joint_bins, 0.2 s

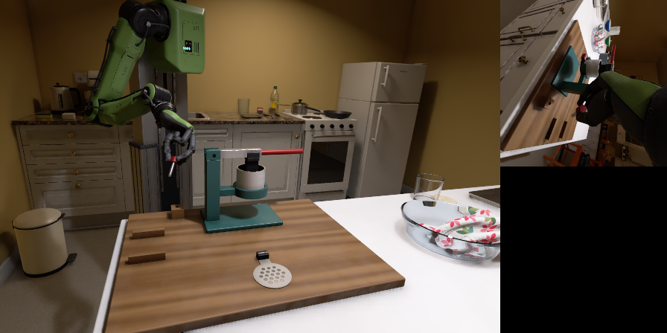R joints -19 21 131 -59 -41, 425 -278 170, 44 -61 -66, 77 63 -7, 12, tips 15 32 124, 24 59 125, 6 59 125, -10 43 56. Torso joints 883. Base. Camera 1072 -691 383, -64 71 -29, 73 68 4

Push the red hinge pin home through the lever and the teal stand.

130 118 127 133 93 0 128 128 128 128 128 128 128 128 128 128 128 128 128 128 128 128
